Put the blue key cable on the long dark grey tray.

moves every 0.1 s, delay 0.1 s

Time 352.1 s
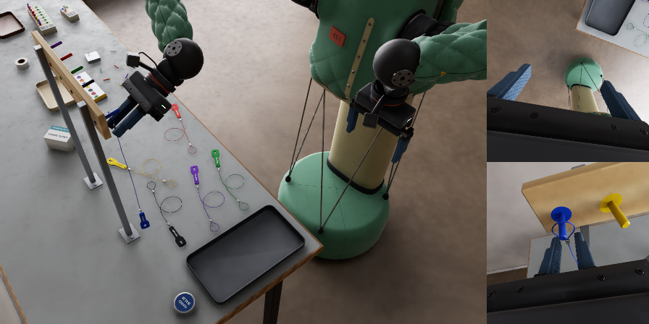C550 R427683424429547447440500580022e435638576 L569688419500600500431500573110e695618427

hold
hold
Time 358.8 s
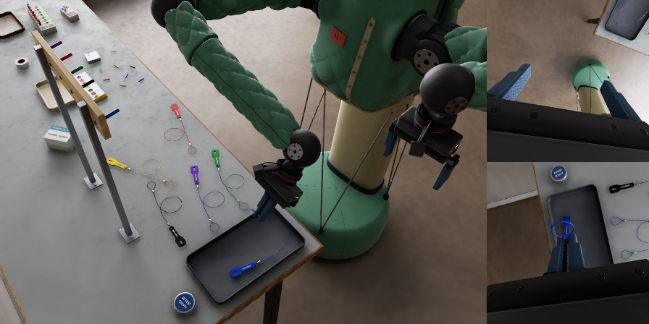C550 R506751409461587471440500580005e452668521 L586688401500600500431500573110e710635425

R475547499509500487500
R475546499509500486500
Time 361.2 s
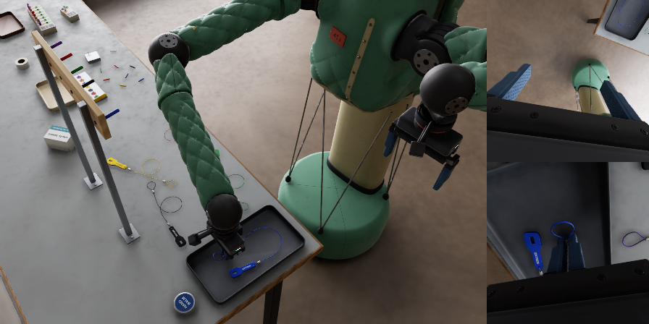C550 R487790407500600500440500580005e446703523 L586688401500600500431500573110e710635425

hold
hold
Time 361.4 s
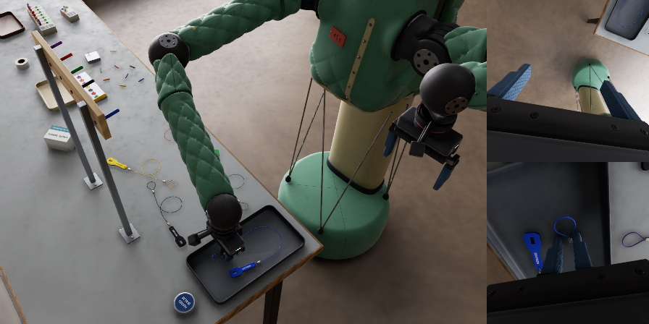C550 R487790407500600500440500580033e446703523 L586688402500600500431500573110e710635425

hold
R500497501
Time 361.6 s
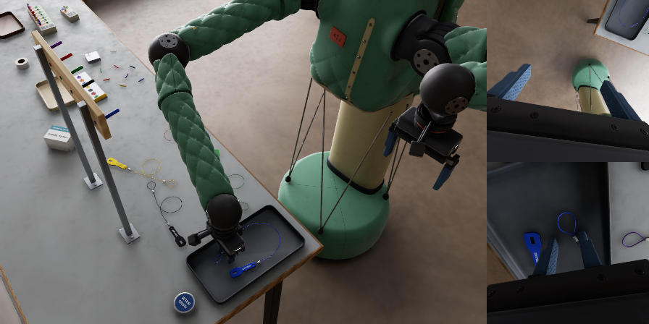C550 R487790407500600500440500580033e446703523 L586688402500600500431500573110e710635425

R500488501
R501476502500500500511
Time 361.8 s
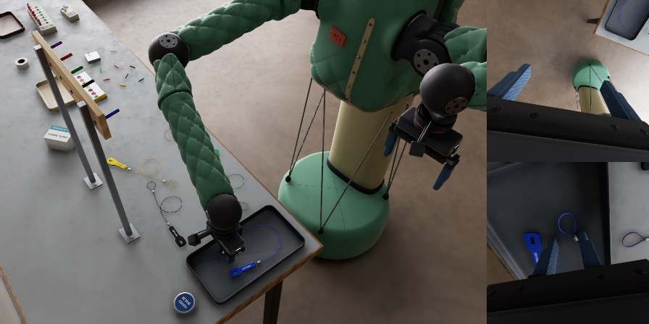C550 R487789407500600500440500580033e446702523 L586688401500600500431500573110e710635425

R505462505
R510452509500500500533e500477500
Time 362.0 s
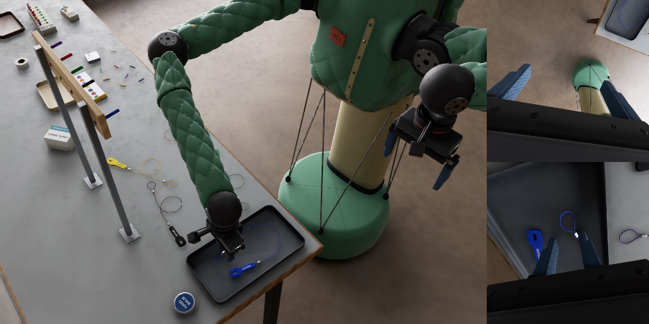C550 R487783407500600500440500580035e446698524 L586688401500600500431500573110e710635425

R516449513e499473503
R521450517500500500524e499476503
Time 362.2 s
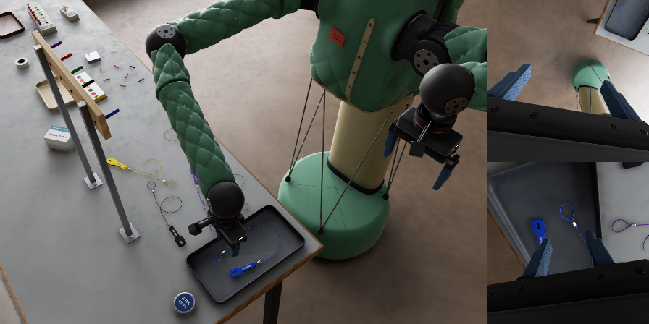C550 R490773409500600500440500580066e445691526 L586688402500600500431500573110e710635425

R524456520e499479504
R526461520500500499523e500481503
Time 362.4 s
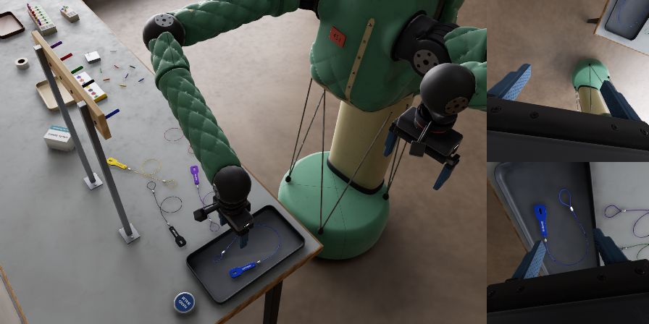C550 R495763413499600500440500580089e444686528 L586687402500600500431500573110e710635425

R523469518
R518478514
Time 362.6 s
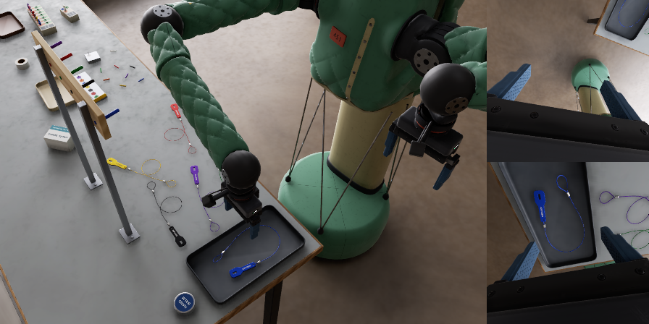C550 R500755417500600500440500580110e443681529 L586688402500600500431500573110e710635425

R510490509
hold
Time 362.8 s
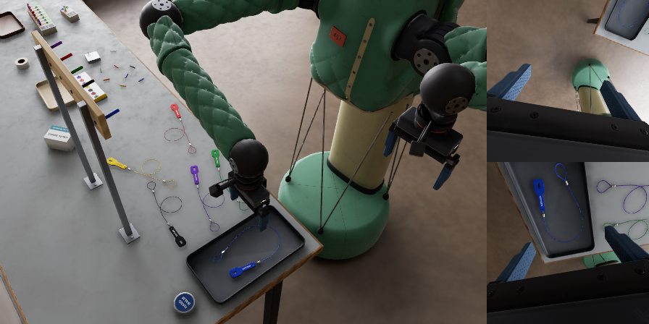C550 R503752419500600500440500580110e443680530 L586687402500600500431500573110e710635425

hold
hold
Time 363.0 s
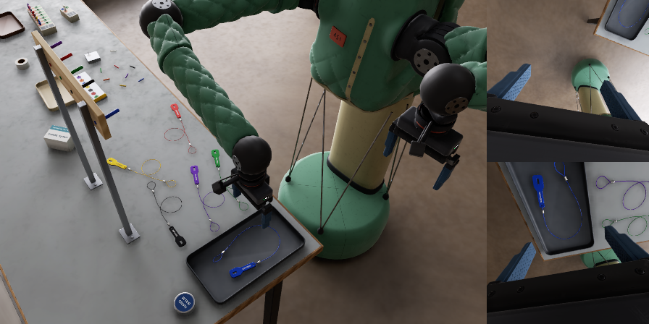C550 R504752419500600500440500580110e443680530 L586688401500600500431500573110e710635425

R500498502
hold
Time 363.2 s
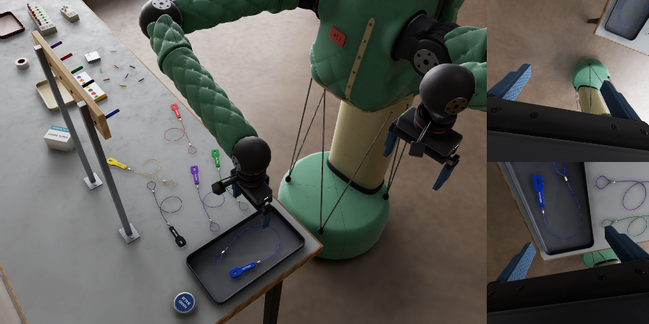C550 R503752419500600500440500580110e443680530 L586688401500600500431500573110e710635425

hold
hold
